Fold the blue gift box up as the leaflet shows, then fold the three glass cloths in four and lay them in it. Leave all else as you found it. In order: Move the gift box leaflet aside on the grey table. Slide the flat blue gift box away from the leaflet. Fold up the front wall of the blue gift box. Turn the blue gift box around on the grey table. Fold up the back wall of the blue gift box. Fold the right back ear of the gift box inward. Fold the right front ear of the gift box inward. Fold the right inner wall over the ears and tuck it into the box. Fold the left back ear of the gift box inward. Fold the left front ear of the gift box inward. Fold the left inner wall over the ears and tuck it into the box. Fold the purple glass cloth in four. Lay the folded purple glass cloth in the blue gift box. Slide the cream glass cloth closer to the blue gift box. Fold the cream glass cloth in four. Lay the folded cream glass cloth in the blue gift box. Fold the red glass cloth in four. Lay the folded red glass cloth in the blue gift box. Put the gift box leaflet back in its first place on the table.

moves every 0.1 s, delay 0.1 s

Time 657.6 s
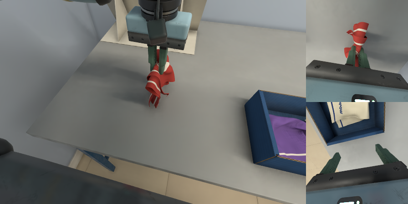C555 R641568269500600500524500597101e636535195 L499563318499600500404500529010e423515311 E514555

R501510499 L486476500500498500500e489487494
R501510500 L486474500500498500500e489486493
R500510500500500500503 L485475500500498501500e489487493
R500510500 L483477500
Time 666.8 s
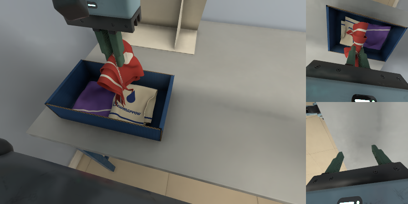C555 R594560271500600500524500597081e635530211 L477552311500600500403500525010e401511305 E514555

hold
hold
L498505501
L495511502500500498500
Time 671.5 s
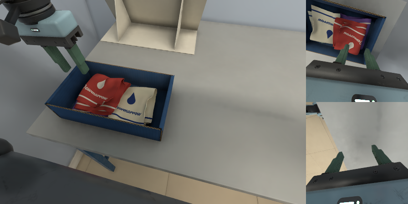C555 R594560271501600500524500597081e635530211 L448564320508600498403508524044e374526292 E514555

L504487502500501503503
L504488502500500503500
L504489502501500504500
L504491502
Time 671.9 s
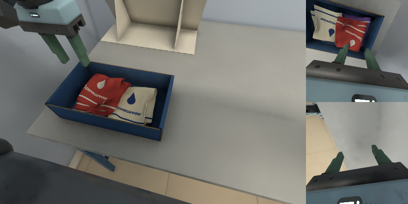C555 R594560271501600500524500597081e635530211 L450559321503600498403503524047e378522295 E514555

L503493501501500502500
hold
L500499500
hold
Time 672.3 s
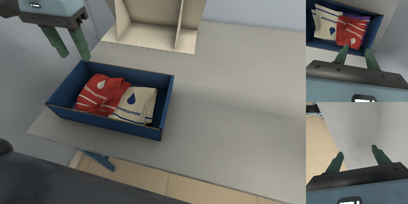C555 R594560271501600500524500597081e635530211 L451556321499600500403499525047e381520296 E514555

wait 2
B501498500
B501494500
B502490500
B504485500
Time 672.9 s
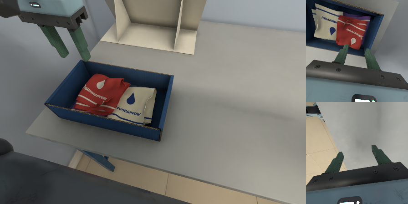C555 R594560271501600500524500597081e635530211 L451556321500600500403500525047e381520296 E514555

B505481500
B505478501
B506475501
B507472501
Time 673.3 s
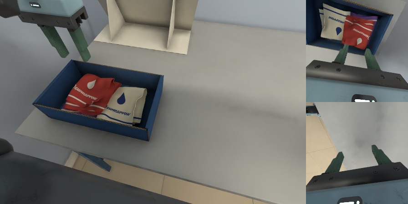C555 R594560271501600500524500597081e635530211 L451556321499600500403499525047e381520296 E514555

B508470500
B508467500
B508465501
B509464501
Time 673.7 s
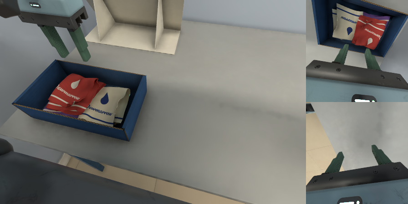C555 R594560271501600500524500597081e635530211 L451556321499600500403500525047e381520296 E514555

B509463501
B509463500
B509463501
B509463501
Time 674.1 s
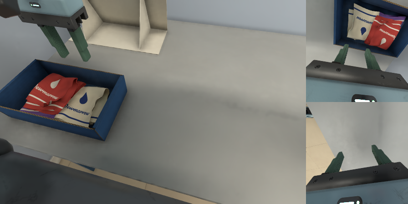C555 R594560271501600500524500597081e635530211 L451556321499600500403499525047e381520296 E514555

B509464501
B509466500
B508467500
B507470501
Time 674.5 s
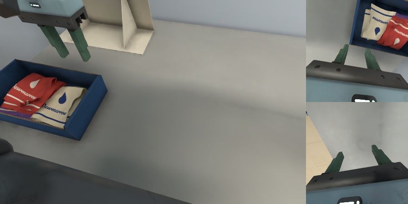C555 R594560271501600500524500597081e635530211 L451556321499600500403499525047e381520296 E514555

B507473501
B506476500
B505479500
B504483500
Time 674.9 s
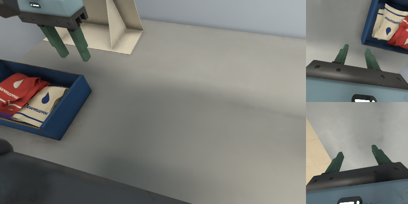C555 R594560271501600500524500597081e635530211 L451556321499600500403499525047e381520296 E514555

B503487500
B503491500
B502495501
hold
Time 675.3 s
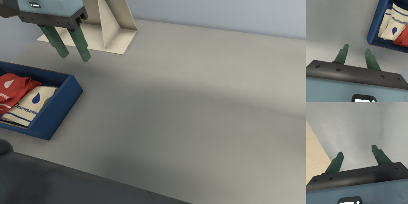C555 R594560271501600500524500597081e635530211 L451555321499600500403499525047e381520296 E514555

hold
hold
hold
hold
